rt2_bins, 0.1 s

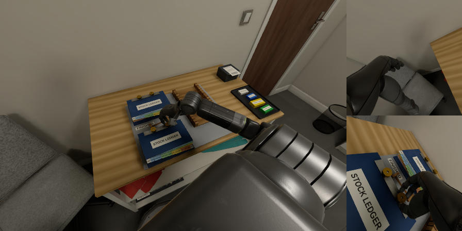R 407 -293 85, 0 0 -100, 95 30 0, 21, tips 6 29 123, 24 67 126, 2 63 124, -10 42 57, -22 41 51. L 525 172 441, 0 0 -100, -100 0 0, 96, tips 15 12 123, 21 -106 124, 4 -106 125, -13 -107 122, -28 -104 102. Base. Head -38 50. Camera 53 -49 663, 50 -40 -77, -62 -79 0

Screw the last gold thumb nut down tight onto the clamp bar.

0 128 128 131 128 128 133 155 130 128 128 128 128 128 129 130 128 128 128 130 128 128 129 128 128 128 128 128 128 0 128 128 128 128 128 128 128 128 128 128 128 128 128 128 128 128 128 128 128 128
